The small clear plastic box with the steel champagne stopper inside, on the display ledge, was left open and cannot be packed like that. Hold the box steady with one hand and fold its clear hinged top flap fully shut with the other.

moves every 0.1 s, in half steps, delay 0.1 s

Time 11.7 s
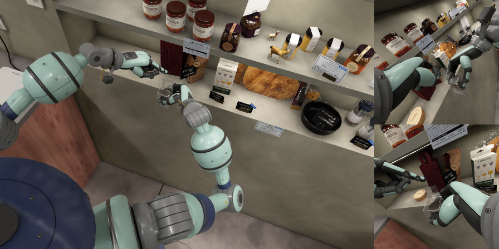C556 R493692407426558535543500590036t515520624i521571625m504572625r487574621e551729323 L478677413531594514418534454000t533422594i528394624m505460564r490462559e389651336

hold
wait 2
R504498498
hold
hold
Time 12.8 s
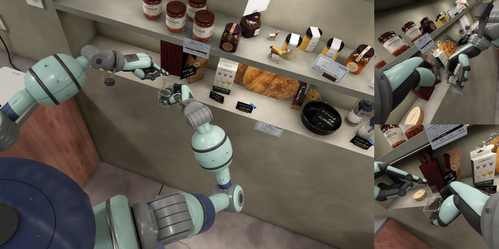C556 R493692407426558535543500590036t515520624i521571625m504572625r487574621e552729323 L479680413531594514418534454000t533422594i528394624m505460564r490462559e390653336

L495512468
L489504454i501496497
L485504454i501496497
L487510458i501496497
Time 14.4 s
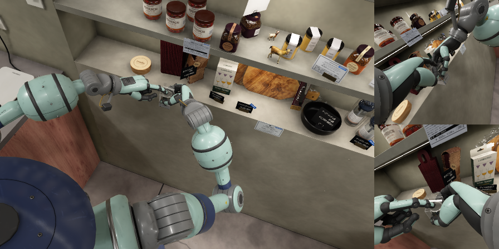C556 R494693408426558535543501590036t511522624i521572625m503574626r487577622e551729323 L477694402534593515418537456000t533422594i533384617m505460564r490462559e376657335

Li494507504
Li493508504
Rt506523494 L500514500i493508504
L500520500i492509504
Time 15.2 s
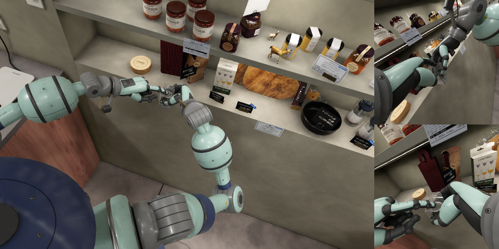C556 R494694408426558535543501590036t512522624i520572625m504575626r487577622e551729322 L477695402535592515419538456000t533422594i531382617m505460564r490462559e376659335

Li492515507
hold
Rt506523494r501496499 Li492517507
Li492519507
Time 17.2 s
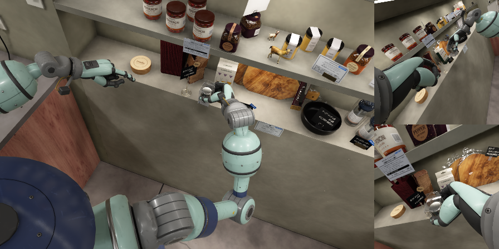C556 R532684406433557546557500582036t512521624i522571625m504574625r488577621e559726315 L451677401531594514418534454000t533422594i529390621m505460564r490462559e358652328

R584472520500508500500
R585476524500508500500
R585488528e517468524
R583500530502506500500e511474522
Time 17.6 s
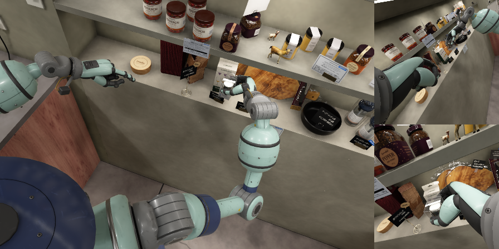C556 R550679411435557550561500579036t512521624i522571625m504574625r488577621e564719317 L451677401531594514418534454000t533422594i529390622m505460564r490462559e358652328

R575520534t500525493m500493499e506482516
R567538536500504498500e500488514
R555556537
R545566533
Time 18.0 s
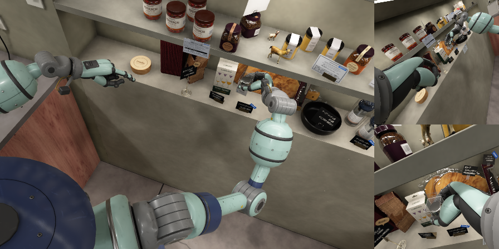C556 R567683419437557552563500578036t511522624i522571625m504574625r488578621e565716319 L451677401531594514418534454000t533422594i529390622m505460564r490462559e358652328

R531568523
R520562516
R512546508
R506534502e486512512
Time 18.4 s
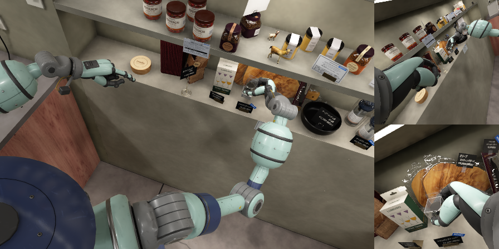C556 R574697426437558552563500577036t510522624i522571625m504575626r488578622e564719318 L451677401531594514418534454000t533422594i529390622m505460564r490462559e358652328

R502526498
R500518498t502519496i499489498m500494499r500498500
R502508498t501506499i500496500m500498500r500499500
Rt500499500i500501500m500501500r500501500
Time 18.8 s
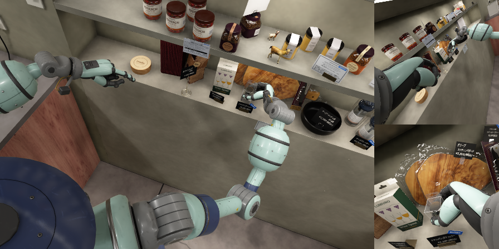C556 R575704427437558552564500577037t510522624i521571625m504575626r488578622e562722317 L451677401531594514418534454000t533422594i529390622m505460564r490462559e358652328

hold
Rt499499500m500501500r500501500
Ri500501500m500501500r500502500
Rt499497500i500503500m500503500r500503500
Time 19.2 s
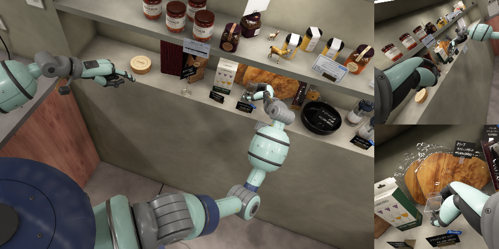C556 R575704427437558552564500577040t511520624i522573626m504576626r488579622e562722317 L451677401531594514418534454000t533422594i529390622m505460564r490462559e358652328

Rt501493500i500507500m500506500r500507500
Rt502491500i500510500m500509500r500509500
Rt503493500m500506499r500507500
Rt503496500i499504499m500502499r500503500
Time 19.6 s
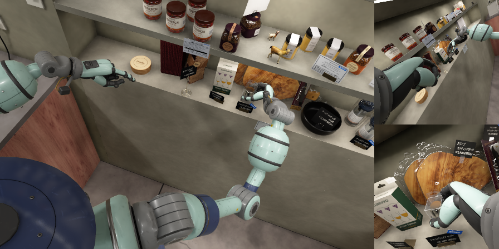C556 R575704427437558552564500577052t512514624i522580626m504582626r488585622e562722317 L451677401531594514418534454000t533422594i529390622m505460564r490462559e358652328

Ri499500500r500499500
Rm500499500r500498500
Rt501500500r500497500
Rr500497500
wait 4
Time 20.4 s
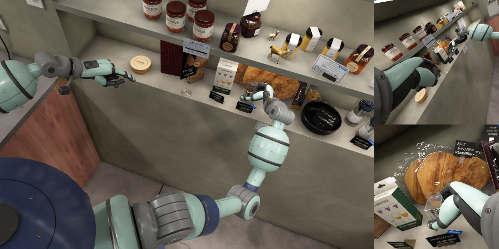C556 R575704427437558552564500577059t515510624i521583626m504584625r488585622e562722317 L451677401531594514418534454000t533422594i529390622m505460564r490462559e358652328

R498498498
hold
hold
hold
R508492492
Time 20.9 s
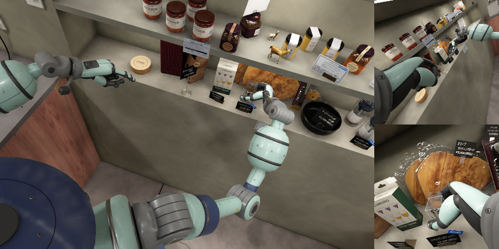C556 R575704427437558552564500577059t515510624i521583626m504584625r488585622e562722317 L451677401531594514418534454000t533422594i529390622m505460564r490462559e358652328

R518484486
R531474477
R541464471
R547452463
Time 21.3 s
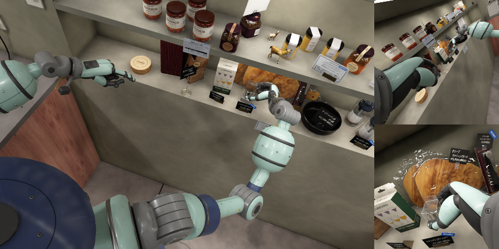C556 R580700424437558552564500577059t515510624i521583626m504584625r488585622e564720317 L451677401531594514418534454000t533422594i529390622m505460564r490462559e358652328

R551446457
R545448459
R535456463e514472510
R523466471
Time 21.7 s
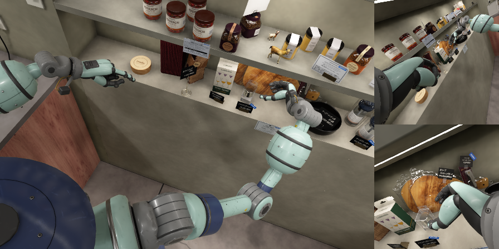C556 R590690416437558552564500577059t515510624i521583626m504584625r488585622e569714316 L451677401531594514418534454000t533422594i529390622m505460564r490462559e358652328

R514476480
R508488488
hold
hold
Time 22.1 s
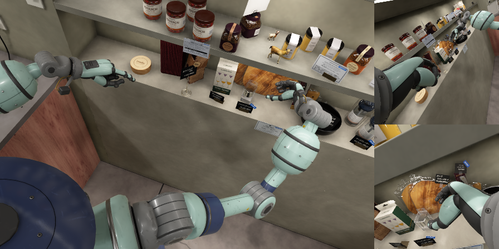C556 R592685412437558552564500577059t515510624i521583626m504584625r488585622e570711316 L451677401531594514418534454000t533422594i529390622m505460564r490462559e358652328

hold
hold
hold
hold
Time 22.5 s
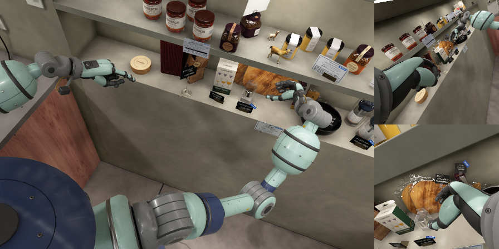C556 R592685412437558552564500577059t515510624i521583626m504584625r488585622e570711316 L451677401531594514418534454000t533422594i529390622m505460564r490462559e358652328

hold
hold
hold
hold
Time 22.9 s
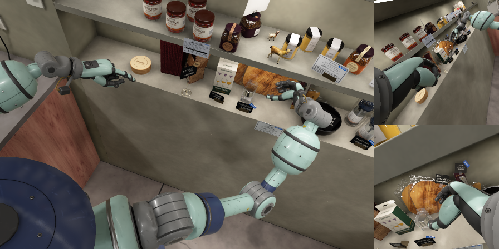C556 R592685412437558552564500577059t515510624i521583626m504584625r488585622e570711316 L451677401531594514418534454000t533422594i529390622m505460564r490462559e358652328

done
